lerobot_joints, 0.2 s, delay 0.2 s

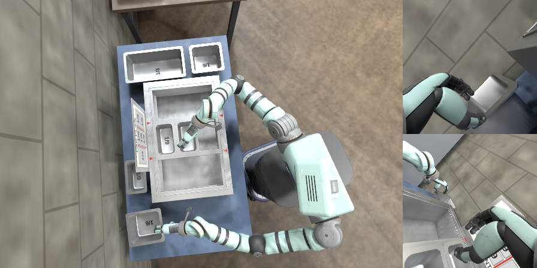R joints 31 70 21 119 104 -86 34, 520 -332 263, 34 16 -93, 84 40 37, 37, tips 13 15 104, 18 64 105, 3 65 105. L joints 78 14 -33 61 18 -57 59, 773 -17 135, 52 -11 -85, -83 17 -53, 37, tips 13 -15 104, 17 -65 105, 3 -64 105. Torso joints 146. Base. Camera 497 -200 1349, -5 -13 -99, -93 36 0
{"right_j1.pos": 30.6, "right_j2.pos": 70.4, "right_j3.pos": 21.3, "right_j4.pos": 119.5, "right_j5.pos": 104.0, "right_j6.pos": -86.0, "right_j7.pos": 34.3, "right_grip.pos": 46, "right_thumb_x.pos": 12.6, "right_thumb_y.pos": 14.5, "right_thumb_z.pos": 104.1, "right_index_x.pos": 17.6, "right_index_y.pos": 64.1, "right_index_z.pos": 105.4, "right_middle_x.pos": 3.4, "right_middle_y.pos": 64.7, "right_middle_z.pos": 104.9, "left_j1.pos": 78.1, "left_j2.pos": 13.6, "left_j3.pos": -33.5, "left_j4.pos": 61.1, "left_j5.pos": 18.2, "left_j6.pos": -56.9, "left_j7.pos": 58.8, "left_grip.pos": 46, "left_thumb_x.pos": 12.9, "left_thumb_y.pos": -14.6, "left_thumb_z.pos": 104.1, "left_index_x.pos": 17.3, "left_index_y.pos": -64.6, "left_index_z.pos": 105.0, "left_middle_x.pos": 3.3, "left_middle_y.pos": -64.2, "left_middle_z.pos": 105.5, "t1.pos": 146.0, "forward.pos": 0.0, "left.pos": 0.0, "turn_left.pos": 0.0}

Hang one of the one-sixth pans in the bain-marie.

{"right_j1.pos": 30.6, "right_j2.pos": 70.4, "right_j3.pos": 21.4, "right_j4.pos": 119.5, "right_j5.pos": 104.0, "right_j6.pos": -86.0, "right_j7.pos": 34.3, "right_grip.pos": 47, "right_thumb_x.pos": 12.9, "right_thumb_y.pos": 15.0, "right_thumb_z.pos": 104.1, "right_index_x.pos": 17.5, "right_index_y.pos": 64.2, "right_index_z.pos": 105.4, "right_middle_x.pos": 3.4, "right_middle_y.pos": 64.7, "right_middle_z.pos": 104.8, "left_j1.pos": 77.2, "left_j2.pos": 11.7, "left_j3.pos": -34.9, "left_j4.pos": 54.4, "left_j5.pos": 13.2, "left_j6.pos": -49.3, "left_j7.pos": 59.7, "left_grip.pos": 38, "left_thumb_x.pos": 12.9, "left_thumb_y.pos": -18.6, "left_thumb_z.pos": 104.1, "left_index_x.pos": 17.3, "left_index_y.pos": -59.6, "left_index_z.pos": 105.0, "left_middle_x.pos": 3.3, "left_middle_y.pos": -60.2, "left_middle_z.pos": 104.5, "t1.pos": 146.0, "forward.pos": 0.0, "left.pos": 0.1, "turn_left.pos": 0.0}
